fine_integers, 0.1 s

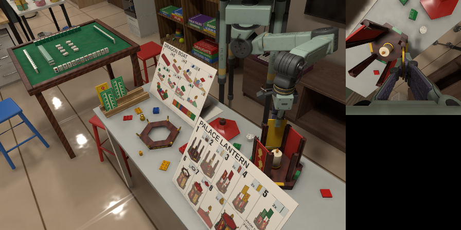R 679 204 191, 0 0 -100, -97 -23 0, 3. Base. Camera 1467 178 891, -68 -35 -65, -36 92 -11
67896,20374,19125,-24615,19474,50,311,0,0,0

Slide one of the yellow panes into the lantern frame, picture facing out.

67923,20388,17129,-24614,19459,24,2,-3,24,1
